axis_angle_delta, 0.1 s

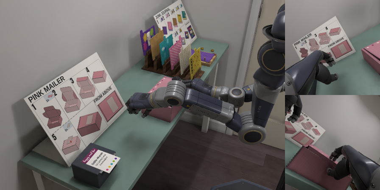R 435 -4 87, 77 0 -64, 64 0 77, 31, tips 14 25 124, 24 70 126, 6 70 126, -10 40 66, -21 40 59. L 524 257 127, 27 -15 -95, -96 -5 -26, 30, tips 15 -24 125, 23 -69 126, 6 -69 126, -9 -40 66, -22 -39 59. Base. Camera 75 1045 815, 40 -73 -56, -88 -48 -1

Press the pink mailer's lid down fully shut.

right position: -0.1 0.0 -1.3; rotation: -0.02 0.96 -0.27 0.2; gripper: 3.0; thumb: 0.0 0.0 0.0; index: 0.0 -0.1 0.0; middle: 0.0 -0.1 0.0; ring: 0.0 0.0 0.0; little: 0.0 0.0 0.0
left position: -0.9 5.4 -0.7; rotation: 0.22 -0.97 -0.09 5.7; thumb: 0.0 0.0 0.0; index: 0.0 0.0 0.0; middle: 0.0 0.0 0.0; ring: 0.0 0.0 0.0; little: 0.0 0.0 -0.1
base: 0.0 0.0 0.0
